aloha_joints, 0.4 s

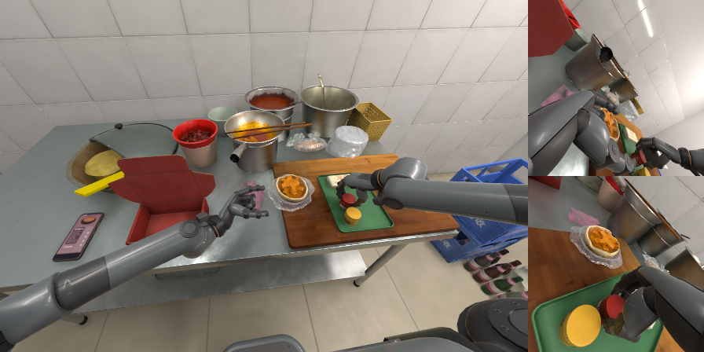R joints 43 98 -76 119 66 -22 18, 507 -365 73, -1 -7 -100, 88 48 -5, 38, tips 16 22 123, 26 76 124, 6 77 124, -14 43 56. L joints 28 51 -59 117 126 10 20, 489 -54 142, -2 -100 1, -99 2 12, 53, tips 16 1 123, 28 -93 125, 6 -43 74, -13 -40 66. Torso joints 672. Base. Head -8 46. Camera 129 -10 628, 69 -10 -72, -14 -99 0
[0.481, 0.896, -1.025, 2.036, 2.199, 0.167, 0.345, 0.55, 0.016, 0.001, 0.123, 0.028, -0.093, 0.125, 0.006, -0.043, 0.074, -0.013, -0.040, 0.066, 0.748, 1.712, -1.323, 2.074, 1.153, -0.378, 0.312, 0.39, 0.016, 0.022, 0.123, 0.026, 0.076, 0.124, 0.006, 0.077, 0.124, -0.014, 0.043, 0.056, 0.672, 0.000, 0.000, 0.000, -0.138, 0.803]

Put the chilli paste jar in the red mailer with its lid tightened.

[0.480, 0.899, -1.024, 2.039, 2.200, 0.168, 0.345, 0.55, 0.016, 0.001, 0.123, 0.028, -0.093, 0.125, 0.006, -0.043, 0.075, -0.013, -0.040, 0.066, 0.557, 1.544, -1.123, 2.151, 0.492, -1.063, 1.720, 0.24, 0.020, 0.046, 0.116, 0.025, 0.061, 0.122, 0.006, 0.062, 0.121, -0.013, 0.042, 0.057, 0.672, 0.000, 0.000, -0.001, -0.138, 0.803]
